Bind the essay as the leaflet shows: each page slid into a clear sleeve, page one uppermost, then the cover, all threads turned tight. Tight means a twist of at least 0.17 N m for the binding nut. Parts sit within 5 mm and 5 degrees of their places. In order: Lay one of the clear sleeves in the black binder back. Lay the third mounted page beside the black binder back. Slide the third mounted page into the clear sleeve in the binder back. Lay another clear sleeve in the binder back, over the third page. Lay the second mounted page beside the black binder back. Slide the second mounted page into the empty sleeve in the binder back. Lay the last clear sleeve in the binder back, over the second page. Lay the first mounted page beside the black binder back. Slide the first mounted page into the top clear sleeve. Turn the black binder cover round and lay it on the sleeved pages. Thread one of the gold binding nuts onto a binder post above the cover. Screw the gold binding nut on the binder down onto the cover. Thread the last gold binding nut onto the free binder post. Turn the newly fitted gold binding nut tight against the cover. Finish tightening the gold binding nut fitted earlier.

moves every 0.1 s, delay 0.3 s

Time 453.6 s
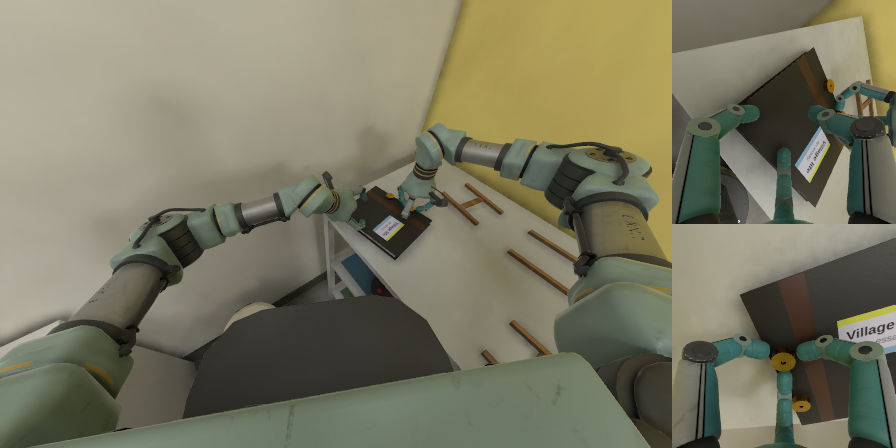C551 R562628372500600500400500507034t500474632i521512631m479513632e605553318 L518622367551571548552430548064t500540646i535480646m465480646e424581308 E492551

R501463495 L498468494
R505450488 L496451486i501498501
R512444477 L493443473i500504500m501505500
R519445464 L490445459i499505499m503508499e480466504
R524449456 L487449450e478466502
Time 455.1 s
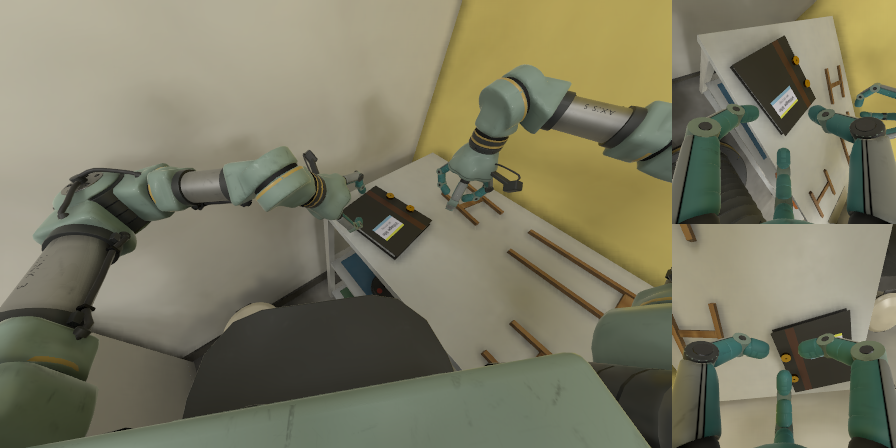C551 R575593349500600500400500506035t500474632i522513632m478513632e625536299 L511588340551572548552430549064t500540646i535480647m465479646e412558311 E492551

hold
hold
hold
hold
hold
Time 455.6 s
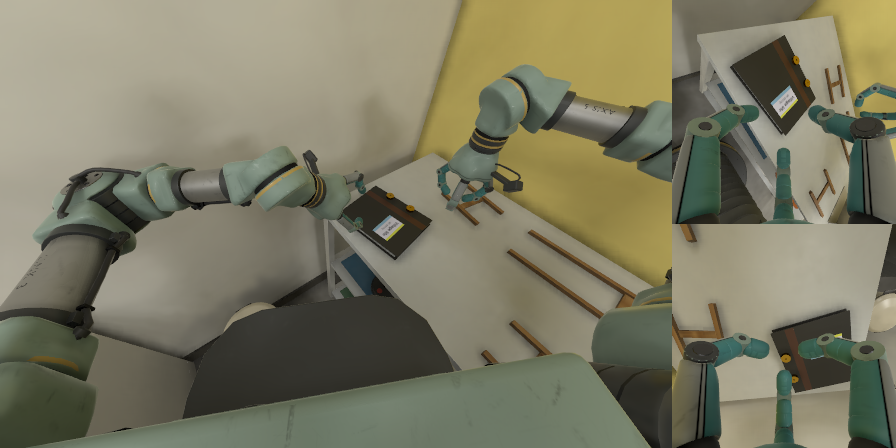C551 R575593349500600500400500506035t500474632i522513632m478513632e625535299 L511588340551572548552430549064t500540646i535480647m465479646e412558311 E492551

hold
hold
hold
hold
hold
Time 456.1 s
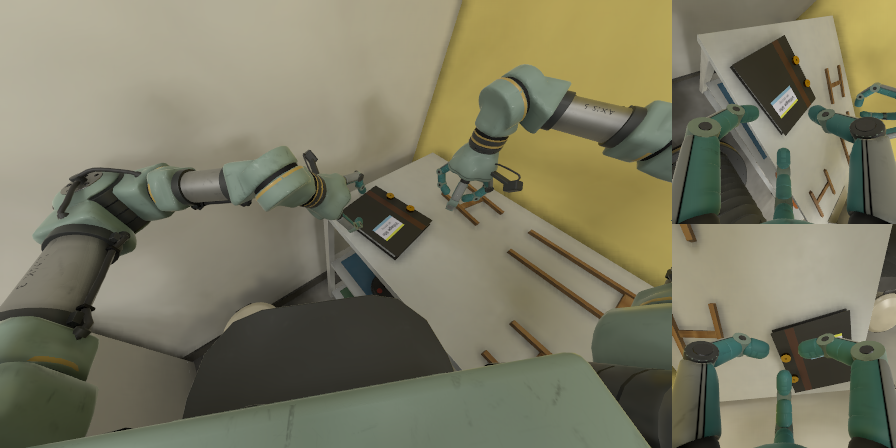C551 R575593349500600500400500506035t500474632i522513632m478513632e625535299 L511588340551572547552430549064t500540646i535480647m465479646e412558311 E492551

done
